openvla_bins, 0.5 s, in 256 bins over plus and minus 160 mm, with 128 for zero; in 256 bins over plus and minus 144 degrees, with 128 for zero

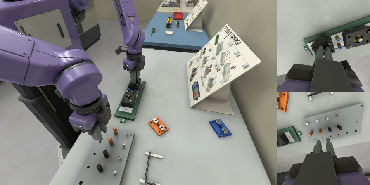R -117 119 385, 0 73 68, -27 65 -71, 19. L -20 -65 652, 0 73 68, -69 49 -53, 11. Base. Camera 471, 0 -73 -68

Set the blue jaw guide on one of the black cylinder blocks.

128 128 128 128 128 128 52 127 125 126 128 128 128 70 128 128 128
